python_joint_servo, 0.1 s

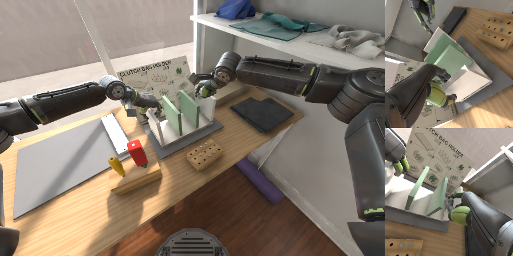R joints 100 25 -100 83 74 -57 46, 604 -53 231, 0 0 -100, 94 34 0, 0, tips 33 78 94, 29 110 121, 5 41 64, -10 38 59, -22 38 55. L joints 90 46 -97 88 89 -45 -19, 588 187 167, 18 13 -98, -54 84 1, 30, tips 15 -24 125, 24 -69 126, 6 -69 125, -10 -41 61, -22 -40 55. Torso joints 442. Base. Head 0 47. Camera 104 1 610, 68 0 -74, 0 -100 0
right.servo_j([1.744, 0.444, -1.744, 1.457, 1.294, -0.995, 0.796])
right.gripper.move(0.000)
right.move_thumb(0.033, 0.078, 0.094)
right.move_index(0.029, 0.110, 0.121)
right.move_middle(0.005, 0.041, 0.064)
right.move_ring(-0.010, 0.038, 0.059)
right.move_little(-0.022, 0.038, 0.055)
left.servo_j([1.575, 0.804, -1.695, 1.528, 1.560, -0.784, -0.339])
left.gripper.move(0.030)
left.move_thumb(0.015, -0.024, 0.125)
left.move_index(0.024, -0.069, 0.126)
left.move_middle(0.006, -0.069, 0.125)
left.move_ring(-0.010, -0.041, 0.061)
left.move_little(-0.022, -0.040, 0.055)
torso.move(0.442)
base.move(0.000, 0.000, 0.000)
head.move(0.001, 0.823)

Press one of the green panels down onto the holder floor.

right.move_middle(0.005, 0.040, 0.065)
left.servo_j([1.592, 0.808, -1.684, 1.535, 1.569, -0.808, -0.337])
left.move_thumb(0.015, -0.023, 0.124)
left.move_index(0.024, -0.069, 0.125)
left.move_middle(0.006, -0.070, 0.125)
left.move_ring(-0.010, -0.041, 0.064)
left.move_little(-0.022, -0.040, 0.057)
base.move(0.000, 0.000, -0.001)
head.move(-0.001, 0.822)
